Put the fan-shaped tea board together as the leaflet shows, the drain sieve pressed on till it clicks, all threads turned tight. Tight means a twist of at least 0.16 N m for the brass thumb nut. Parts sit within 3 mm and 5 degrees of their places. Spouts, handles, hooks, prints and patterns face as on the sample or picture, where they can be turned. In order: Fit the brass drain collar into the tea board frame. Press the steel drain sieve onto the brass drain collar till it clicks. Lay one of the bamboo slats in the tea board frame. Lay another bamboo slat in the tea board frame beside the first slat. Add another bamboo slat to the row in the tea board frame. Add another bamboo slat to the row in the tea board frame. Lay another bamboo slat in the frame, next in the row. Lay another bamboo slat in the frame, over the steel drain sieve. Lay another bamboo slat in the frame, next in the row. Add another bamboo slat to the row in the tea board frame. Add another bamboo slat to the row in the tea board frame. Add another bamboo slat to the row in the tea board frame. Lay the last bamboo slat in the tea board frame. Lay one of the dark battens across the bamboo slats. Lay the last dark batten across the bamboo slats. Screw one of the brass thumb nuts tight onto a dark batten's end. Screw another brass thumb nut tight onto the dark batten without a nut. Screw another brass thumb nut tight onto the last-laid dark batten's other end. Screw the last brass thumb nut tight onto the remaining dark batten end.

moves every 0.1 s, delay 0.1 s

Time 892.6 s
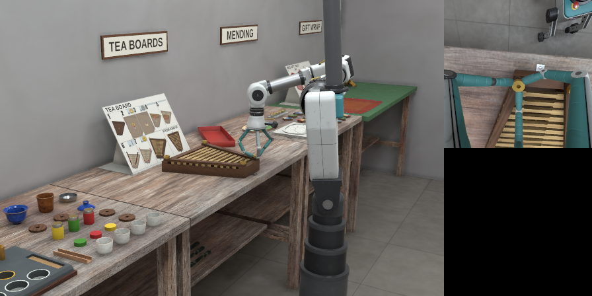C515 R536658798500600501413500450019t500485666i516506667m488509666e621559807

hold
R501498497
R501498499500500500500
hold
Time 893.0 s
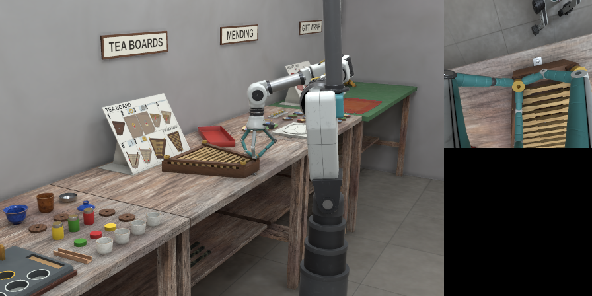C515 R536658798500600500404500471018t500485666i516506667m488509666e621559807

hold
Ri487498494m506491495
hold
Rt500506497i489498495m505493496
R501498498500498500500t500503499i495499499m502497499
R501498497500495500500t500499500i500500501m500500501
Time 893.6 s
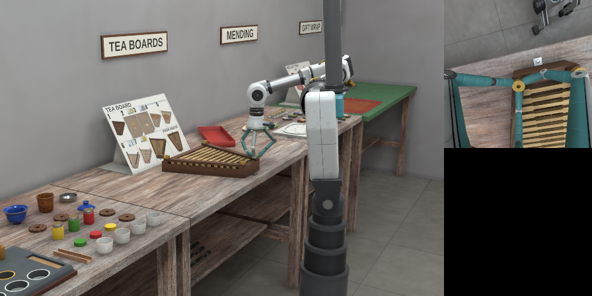C515 R536658798500600500405500470018t500485666i516506667m488509666e621559807

R501498496500479500500i501500500m499500500
R501499497500460500500t500498499i501501499m499500499
R501499497500445500500t500498499i502501499m499500499
R500499498500438500500t500496500i504502500m497502499
